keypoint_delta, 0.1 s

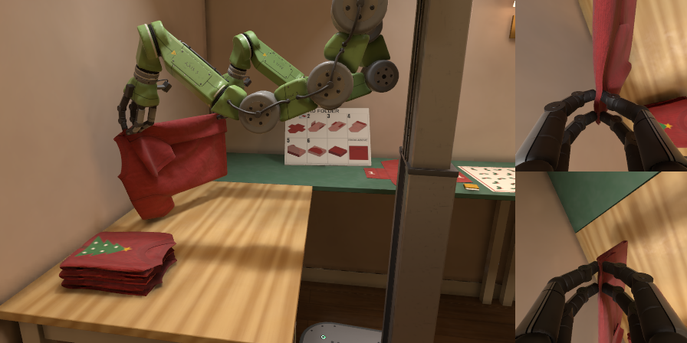R -128 158 1304, -37 89 27, 72 46 -52, 0, tips 19 -8 146, 18 7 146, -18 7 147, -18 -10 147. L -340 159 1009, -37 88 28, 72 47 -52, 0, tips 18 3 147, 18 -13 147, -18 -13 147, -18 4 147. Base. Camera 467, 0 27 96, 100 1 0

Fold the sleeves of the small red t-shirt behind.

R482491517490497493491497496t500526484i500463475m500463474r500538475 L507491500495500493487495494t501473482i500539476m500539475r500462472 B500500500
